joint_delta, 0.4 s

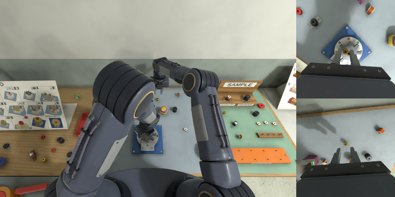R joints -12 74 1 47 -23 65 22, 643 -65 891, 1 0 -100, 0 -100 0, 30. L joints -55 57 -27 116 -13 20 89, 374 22 881, 15 12 -98, 64 -77 1, 27. Torso joints 584. Base. Head 0 52. Camera 48 -1 1591, 61 0 -79, 0 -100 0

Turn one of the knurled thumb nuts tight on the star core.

R500501500500500499500500 L576482524472632543645500 T501 B500500500
